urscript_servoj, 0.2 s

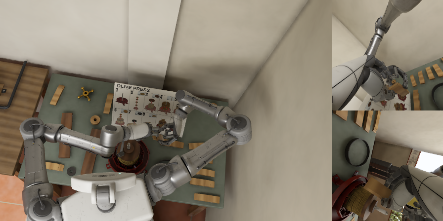R joints 65 97 -85 116 158 -85 167, 349 -333 242, 3 89 -45, -100 -1 -8, 29, tips 15 27 134, 25 72 135, 6 73 135, -11 46 60. L joints 77 17 -77 129 28 -48 51, 338 -272 333, 8 -45 -89, 3 89 -45, 44, tips 14 -21 134, 25 -81 136, 7 -80 135, -11 -44 71. Torso joints 761. Base. Camera -152 -20 1769, 37 -23 -90, -31 -94 11
servoj([1.1409, 1.6861, -1.4826, 2.0172, 2.7490, -1.4899, 2.9203]) # right
rq_move(184) # right
set_thumb([0.015, 0.027, 0.134]) # right
set_index([0.025, 0.072, 0.135]) # right
set_middle([0.006, 0.073, 0.135]) # right
set_ring([-0.011, 0.046, 0.060]) # right
servoj([1.3398, 0.2977, -1.3413, 2.2576, 0.4959, -0.8419, 0.8851]) # left
rq_move(148) # left
set_thumb([0.014, -0.021, 0.134]) # left
set_index([0.025, -0.081, 0.136]) # left
set_middle([0.007, -0.080, 0.135]) # left
set_ring([-0.011, -0.044, 0.071]) # left
set_torso([0.761])
set_base([0.000, 0.000, 0.0000])

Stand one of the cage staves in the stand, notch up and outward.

servoj([1.1399, 1.6867, -1.4823, 2.0191, 2.7495, -1.4875, 2.9199]) # right
rq_move(220) # right
set_thumb([0.018, 0.059, 0.122]) # right
set_index([0.023, 0.054, 0.130]) # right
set_middle([0.006, 0.057, 0.129]) # right
servoj([1.3380, 0.2960, -1.3425, 2.2559, 0.4940, -0.8415, 0.8845]) # left
rq_move(155) # left
set_thumb([0.015, -0.024, 0.134]) # left
set_index([0.025, -0.078, 0.136]) # left
set_middle([0.007, -0.078, 0.135]) # left
